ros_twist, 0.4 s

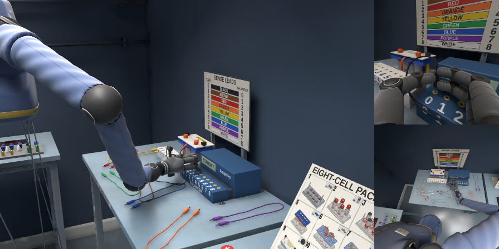R 777 -331 99, 88 46 -5, 46 -89 1, 2, tips 0 -14 159, 15 9 160, -15 12 161. Base. Camera 89 -1854 690, 39 89 -25, 91 -41 -2

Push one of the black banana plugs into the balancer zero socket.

twist: {linear: {x: 0.014, y: 0.007, z: -0.016}, angular: {x: 0.00, y: 0.00, z: 0.00}}
gripper: {position: 0.000}
thumb: {thumb_x: 0.000, thumb_y: 0.000, thumb_z: 0.000}
index: {index_x: 0.000, index_y: 0.000, index_z: 0.000}
middle: {middle_x: 0.000, middle_y: 0.000, middle_z: 0.000}
cmd_vel: {linear: {x: 0.000, y: 0.000}, angular: {z: 0.000}}
